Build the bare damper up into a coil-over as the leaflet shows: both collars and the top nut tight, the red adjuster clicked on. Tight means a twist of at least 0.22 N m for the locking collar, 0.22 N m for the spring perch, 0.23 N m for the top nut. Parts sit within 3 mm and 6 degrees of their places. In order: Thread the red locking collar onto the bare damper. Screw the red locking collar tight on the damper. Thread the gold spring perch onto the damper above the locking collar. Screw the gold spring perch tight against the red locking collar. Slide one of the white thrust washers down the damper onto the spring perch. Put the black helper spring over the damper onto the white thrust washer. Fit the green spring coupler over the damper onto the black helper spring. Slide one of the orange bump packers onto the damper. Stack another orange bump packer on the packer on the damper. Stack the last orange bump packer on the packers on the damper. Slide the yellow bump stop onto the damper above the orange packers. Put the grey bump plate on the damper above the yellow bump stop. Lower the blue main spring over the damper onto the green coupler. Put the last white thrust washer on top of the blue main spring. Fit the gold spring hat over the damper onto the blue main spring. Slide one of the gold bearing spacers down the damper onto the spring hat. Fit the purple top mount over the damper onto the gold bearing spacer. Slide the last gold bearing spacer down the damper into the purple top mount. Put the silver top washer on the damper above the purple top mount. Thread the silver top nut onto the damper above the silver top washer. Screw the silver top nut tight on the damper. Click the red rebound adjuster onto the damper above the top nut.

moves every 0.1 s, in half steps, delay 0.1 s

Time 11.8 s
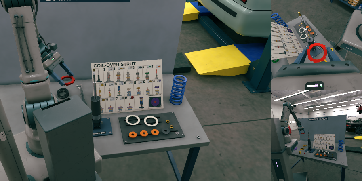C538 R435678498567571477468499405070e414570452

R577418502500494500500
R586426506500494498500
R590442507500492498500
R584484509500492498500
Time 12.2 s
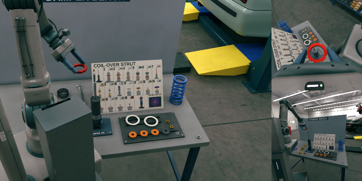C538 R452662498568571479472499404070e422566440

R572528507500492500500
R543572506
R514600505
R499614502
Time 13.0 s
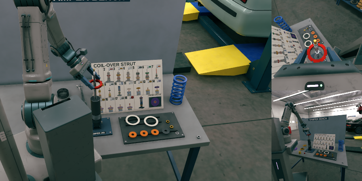C538 R464694499569570482476499403070e419577468

R498568500
R500538498
hold
hold
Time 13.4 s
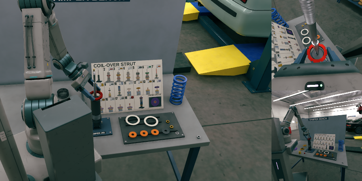C538 R464706499569571482476499403070e417583476

hold
hold
R500510500
R500522500
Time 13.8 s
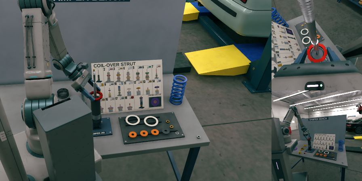C538 R464707499569571482476499403070e416583476

R498534500
R498542500
R500558500
R500572500
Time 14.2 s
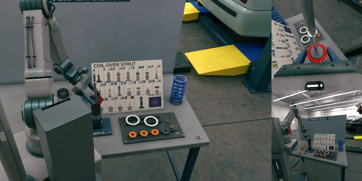C538 R464716499569571482476499403070e414590484

R500580500
R500582500
R500578500
R502570500
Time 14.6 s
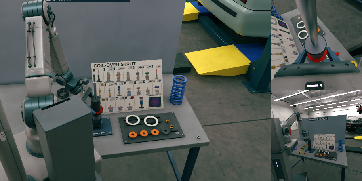C538 R464730499569570482476499403069e410601493

R502550500e492548529
R502532500e498530517
Re500514508
R502506500
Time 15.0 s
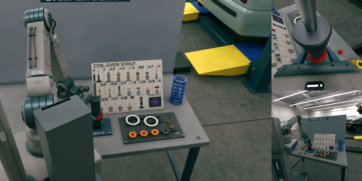C538 R464740499569570482476499403069e408611500

hold
hold
R502504500502516501490
R502502500502534501500
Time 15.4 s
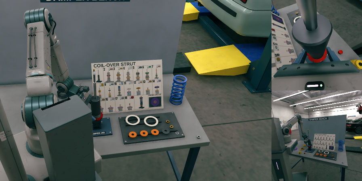C538 R464740499569570481475499403069e408612500

R501502498502552500500
R501502498502562500500
R500502498502568500500
R500502498502570500500
